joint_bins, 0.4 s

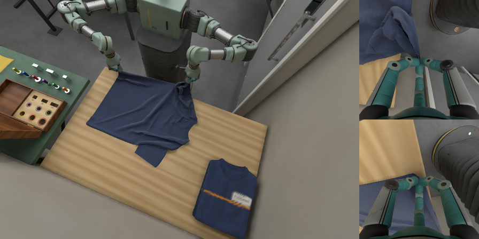R joints 100 45 -101 123 -117 99 91, 411 -194 850, 0 0 -100, -71 71 0, 0, tips 0 -10 145, 6 4 143, -5 3 143. L joints 113 69 -103 136 -114 110 -105, 332 307 905, 0 0 -100, -71 -71 0, 0, tips 0 11 145, 6 -4 143, -5 -2 143. Torso joints 256. Base. Camera 922 414 1822, -32 -8 -94, -36 93 4

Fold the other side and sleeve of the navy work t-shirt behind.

128 130 128 130 128 128 128 0 128 128 128 128 128 128 128 128 128 127 126 129 129 130 128 131 1 128 128 128 128 128 128 128 128 128 128 128 128 128
